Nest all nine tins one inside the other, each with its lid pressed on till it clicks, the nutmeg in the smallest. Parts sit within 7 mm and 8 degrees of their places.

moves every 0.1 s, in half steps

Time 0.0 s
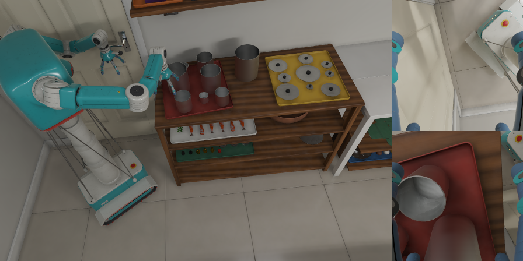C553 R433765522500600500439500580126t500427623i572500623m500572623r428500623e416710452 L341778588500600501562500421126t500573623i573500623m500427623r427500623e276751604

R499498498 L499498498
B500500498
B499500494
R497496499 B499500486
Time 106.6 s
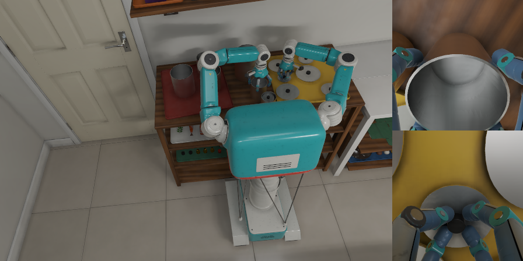C553 R602810571500600500400500495016t500486623i516500623m500515623r483500623e662758532 L558793543500600500404500527092t500553623i553500623m500447623r447500623e490730521

Ri495500500m500495500 L497470499t500514500i515500500m500485500r485500500
Rt500499500i495500500m500501500 L495440503i512500500m500488500r488500500
R499490498i494500500m500501500 L486418509503500501500t500507500e492468479
R497474495i494500500 L475408518m500498500e489464476
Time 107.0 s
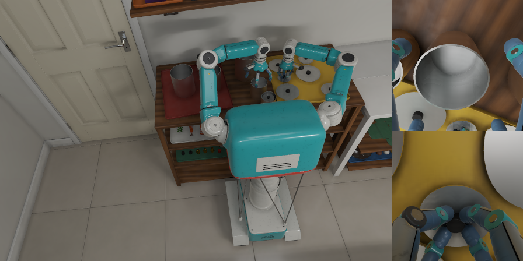C553 R602809571500600500400500495016t500485624i512500624m500515624r481500623e662758532 L556782544500600500404500527117t500565623i565500623m500435624r435500624e489726519

R487450477i494500500 L462408527503500501500e481470478
R475434456t500506497i490500495m500491496r509500496 L450418535504500500500
R465432439t500519489i474500480m500473483r527500484e489460496 L437440545504500500500
R459436431t500528479i463500462m500462467r540500468e481458498 L427462552504500500500
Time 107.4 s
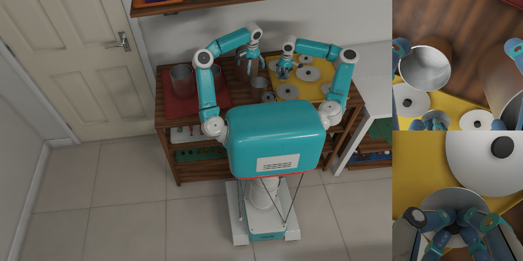C553 R596796561500600501400500495009t500489622i506500622m500511622r481500623e661752531 L544764554500600503404499527118t500565623i565500623m500434624r435500624e484721515

R456440426t500529476i462500457m500461462r543500460e481462498 L418482556504500500500
R454444422t500523483i468500469m500467471r540500468e475462499 L417494559505500502500
R452450421t500516489i475500479m500472478r536500476e470466501 L419496558505500502500
R450460417r536500475e464472504 L419498558504500500500
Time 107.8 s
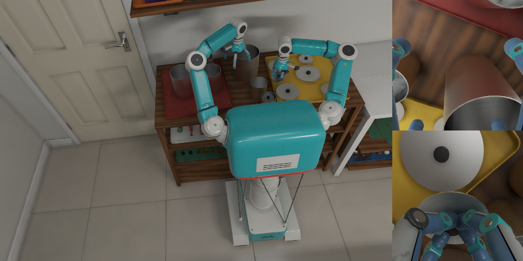C553 R585785545500600501400500495005t500492620i504500620m500510621r479500624e656743531 L526763567500600507404498527118t500565623i565500623m500434624r435500624e475723516

R449472416t500517488i474500477m499470475r540500468e460472504 L417498559504500500500
R447482412t500520485i471500472m499467470r543500462 L417500559505500502500
R447492410t500516489i476500480m499472477r539500470 L419502558505500502500
R449500416m499472477 L419506558504500500500
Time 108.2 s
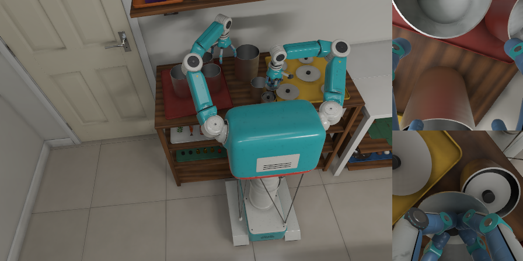C553 R574782528500600501400500495005t500492620i504500620m500510621r479500624e646738532 L510764579499600509404497527118t500565623i565500623m500434624r435500624e470728517

R462516438m498472478 L419510558504500500500
R478530462t499516490m498472478 L421514557505500502500
R491522482t499516490i476501481m498472478 L423518556505500502500e507522514
R497506495t499516489i476501481m498472477r539501469 L424520555504500500500
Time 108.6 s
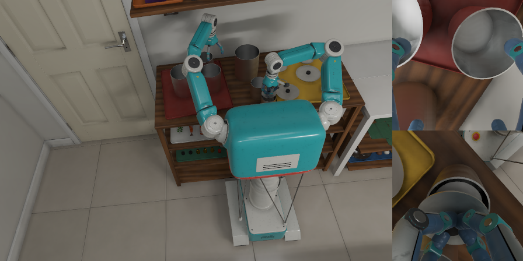C553 R568787519500600500400500495005t500492620i504500621m500510621r479500624e639738533 L491768594499599513404496527118t500565623i565500623m500434624r435500624e470733520

Rt499516489i476501481m497472477 L434516547504500500500
R502498499t499516489i476501481m497472477r539501469 L452512534504500500500
Rt499516489i477501481m497472477r539501469 L473504517
Rt499516489i477501481m497472477 L491498504
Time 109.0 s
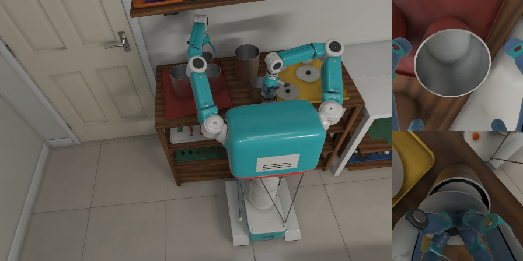C553 R568787519500600500400500495005t500492620i504500621m500510621r479500624e639738533 L482771600500599515404496527118t500565623i565500623m500434624r435500624e474738524

Rt499516489i477501482m497472477r540501468
Rt499516489i477501482m496472477r540501468
R501498497503500501500t499516490i477501483m496472477r540501468 L501500497
R501502493510500506500t499516489i478501482m496472476r540501467 L500516500496500500500
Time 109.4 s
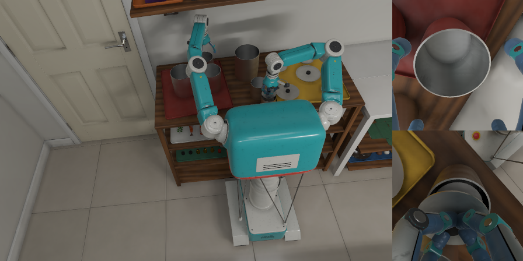C553 R569787519499600502400499495005t500492620i504500621m500510621r480500624e639738533 L482771600499599514404495527118t500565623i565500623m500434624r435500624e474738524

R503506488518500514500t499516490i478501483m496471477r540501467 L500536500491500500500
R503510488521500517500t499516489i478501483m496471476r540501466 L501552502491500500500
R503512488518500514500t499516489i478501483m496471476r540501466 L500558500493500499500
R500512491511500508500t499516490i478501484m496471477r540501466 L499550498496500500500
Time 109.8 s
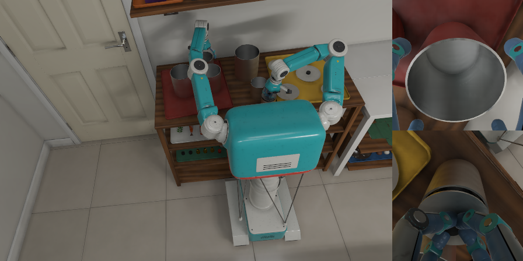C553 R569790517489598515401490494005t500491620i504500621m500510621r480500624e643737532 L482783601500600508404498527118t500565623i565500623m500434624r435500624e476744526

R501514497t499516489i479501484m496471476r541501465 L499532498
R500514500493500494500t499516489i479501484m496471476r541501465e493506503 L499514498
R498516501482500486500t498516489i479501484m495471476r541501465 L501502497
R498518501479500483500t498517489i477501483m496470474r542501463
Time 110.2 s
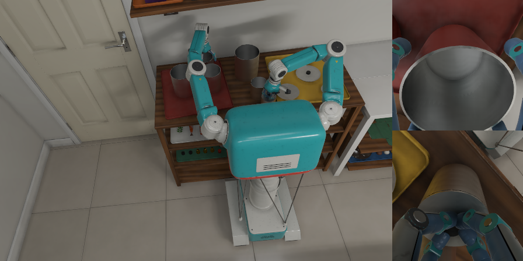C553 R569792517494599509400494495005t500491620i504500621m500510621r480500623e642738533 L482786601499600508404497527118t500565623i565500623m500434624r435500624e473746526

R498524501479500483500t500522483i469500469m500467471r541500468
R498526501485500487500t500524480i466500463m500465466r543500464
Rt500526478i465500461m500464464r544500463
R502510499
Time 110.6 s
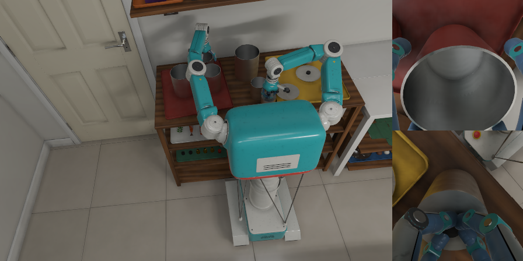C553 R568792517499600502400499495005t500491620i504500620m500509621r479500622e638739534 L482786600499600508404497527118t500565623i565500623m500434624r435500624e473746526

R503496501i466500462
R502494499
R501496497
Rt500521484i470500471m500468471r540500471
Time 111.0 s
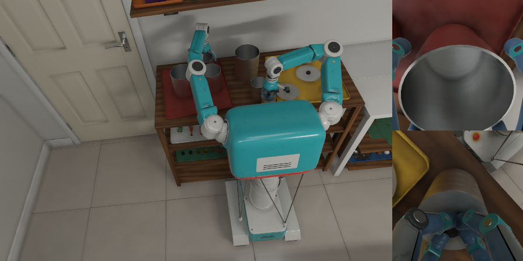C553 R569792518500600501400500495005t500492620i504500620m500510621r479500622e639739534 L482786601499600508404497527118t500565623i565500623m500434624r435500624e473746526

Rt500517488i474500477m500472477r536500477
Rt500513492i479500484m500477484r529500485 Lt500494500i497500500m500503500r503500500
Rt500505497i492500495m500492495r511500496 L499498498t500486500i489500500m500511500r511500500
R499500498t500499500i501500500m500501500r501500500 L499500498i489500500
Rt500499499i502500499m500502500r499500499 Li489500500m500510500r510500500
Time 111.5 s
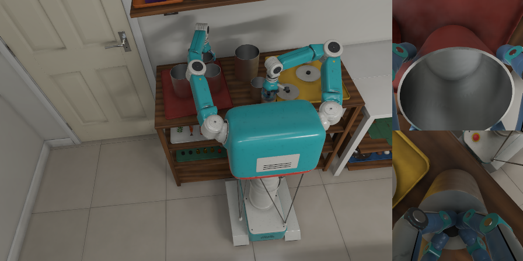C553 R569792517500600501400500495007t500490621i505500621m500511621r478500623e638739534 L482786601499600508404497527102t500556623i558500623m500441623r442500624e473746526

R500500500t500498499i502500499m500503500r498500500 Lt500499501i492500501m500509501r508500501
Rt500497499i503500499m500504500r497500500 Lt500483501i469500499m500533499r531500499
Ri503500500r497500500 Lt500467496i449500489m500553489r551500489
R500496504t500498500 Lt500463494i444500485m500557485r556500485
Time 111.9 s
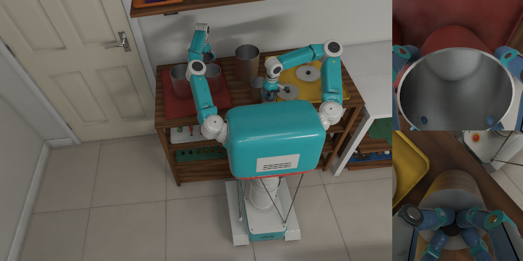C553 R569792517500600500400500495014t500487620i508500620m500514621r477500623e638739534 L482786601499600508404497527100t500555624i556500624m500442624r443500624e473746526

R501494511r497500500 L500496500i445500484m500557484
Rr501500500 L500488500
Rr503500500 L501478497
R499496498t500501500i499500500r506500500 L501464493
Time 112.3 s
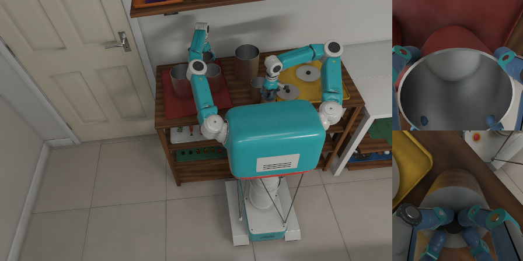C553 R569791519500600500400500495017t500486620i510500621m500515622r474500623e639739534 L482785601499600507404497527098t500554624i555500624m500443624r444500624e474746526

Rr506500500 L501460493
L502472495
hold
Rr501500500
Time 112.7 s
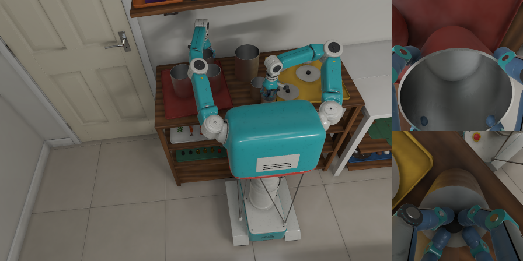C553 R569791519500600500400500495016t500486621i510500621m500515622r480500623e639739534 L482780600499600508404497527098t500554624i555500624m500443624r444500624e476744526

hold
Rt500495502i504500502m500499502r499500500
R499500498
Rm500498501
R501500497t500498501m500495500
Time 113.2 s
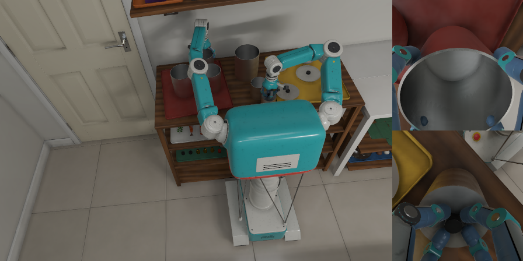C553 R569792519500600500400500495020t500481623i513500623m500514623r479500623e639739534 L482780600499600508404497527098t500554624i555500624m500443624r444500624e476744526

Rt500512495i483500490m500483490r518500491
Rt500502500i498500500m500497500r503500500
Rt500501501i500500501m500501501r498500501
Rt500510495i486500492m500484491r516500492
